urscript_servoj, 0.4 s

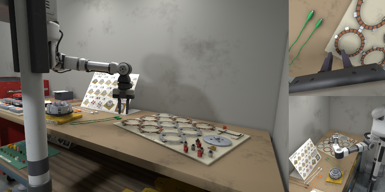R joints -47 88 96 122 95 87 83, 636 -96 74, -1 0 -100, 38 -92 -1, 28. Torso joints 681. Base. Camera -174 -592 299, 90 42 -14, 43 -90 4
servoj([-0.8243, 1.5303, 1.6714, 2.1257, 1.6495, 1.5131, 1.4444])
rq_move(190)
set_torso([0.681])
set_base([0.000, 0.000, 0.0000])

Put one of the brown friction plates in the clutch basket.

servoj([-0.8260, 1.5111, 1.7112, 2.1195, 1.6911, 1.4873, 1.4355])
